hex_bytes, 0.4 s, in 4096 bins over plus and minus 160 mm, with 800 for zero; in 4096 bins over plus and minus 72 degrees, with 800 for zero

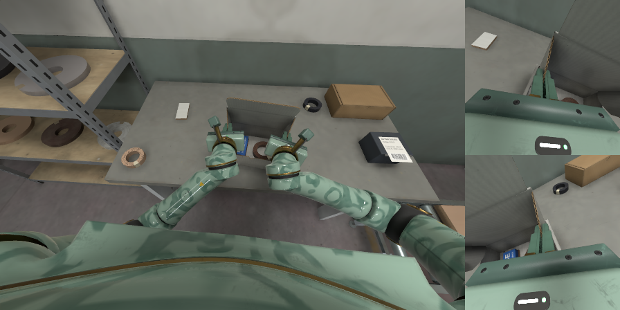R 185 430 334, 30 39 87, 93 9 -36, 2. L -15 428 373, 5 38 92, 100 -9 -2, 2. Base. Head 6 59. Camera 584, 0 86 51, 100 0 0

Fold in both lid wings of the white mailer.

6DD8277BC83D92882FFFB6E27DF7C57C392B7DACBF800800800800800
